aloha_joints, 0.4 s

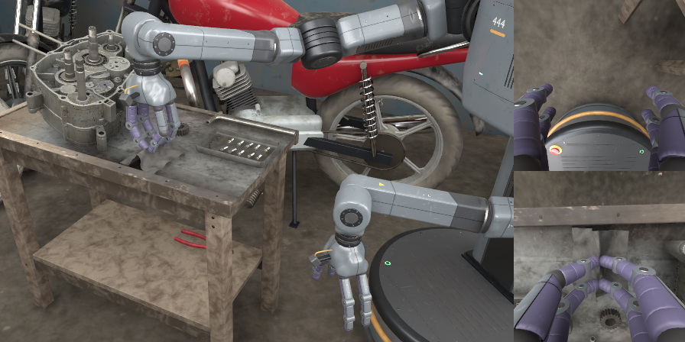R joints 70 21 -46 48 51 -101 60, 823 -317 699, 0 0 -100, 71 -71 0, 0, tips 22 -8 177, 22 9 176, -22 6 176, -22 -9 176. L joints -6 -6 -33 95 -8 -94 123, 452 5 375, 0 0 -100, 0 -100 0, 151, tips 22 88 176, 22 -88 176, -22 -88 176, -22 88 176. Torso joints 386. Camera 943 741 1248, -29 -80 -52, -94 33 2
[-0.104, -0.104, -0.584, 1.663, -0.144, -1.632, 2.139, 1.00, 0.022, 0.088, 0.176, 0.022, -0.088, 0.176, -0.022, -0.088, 0.176, -0.022, 0.088, 0.176, 1.217, 0.365, -0.800, 0.832, 0.889, -1.766, 1.049, 0.00, 0.022, -0.008, 0.177, 0.022, 0.009, 0.176, -0.022, 0.006, 0.176, -0.022, -0.009, 0.176, 0.386]

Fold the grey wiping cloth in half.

[-0.105, -0.104, -0.584, 1.662, -0.144, -1.631, 2.139, 1.00, 0.022, 0.088, 0.176, 0.022, -0.088, 0.176, -0.022, -0.088, 0.176, -0.022, 0.088, 0.176, 1.267, 0.363, -0.795, 0.852, 0.894, -1.804, 0.967, 0.00, 0.022, 0.016, 0.163, 0.022, -0.025, 0.156, -0.022, -0.026, 0.156, -0.022, 0.024, 0.157, 0.386]
